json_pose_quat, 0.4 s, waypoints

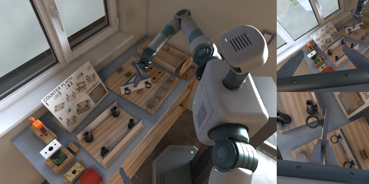R 438 -392 184, 32 14 -94, 39 -92 0, 12. L 506 320 546, 44 -80 -41, -90 -38 -21, 128. Base. Camera 383 482 1205, 2 -62 -78, -100 -4 0
{"right": {"position": [0.438, -0.392, 0.184], "rotation": [0.035, -0.965, -0.196, -0.173], "gripper": 0.012}, "left": {"position": [0.506, 0.320, 0.546], "rotation": [0.221, 0.668, -0.509, 0.495], "gripper": 0.128}, "base": [0.000, 0.000, 0.000]}

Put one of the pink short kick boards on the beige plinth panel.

{"right": {"position": [0.464, -0.316, 0.185], "rotation": [-0.019, -0.980, 0.108, -0.168], "gripper": 0.000}, "left": {"position": [0.506, 0.321, 0.546], "rotation": [0.221, 0.668, -0.509, 0.496]}}
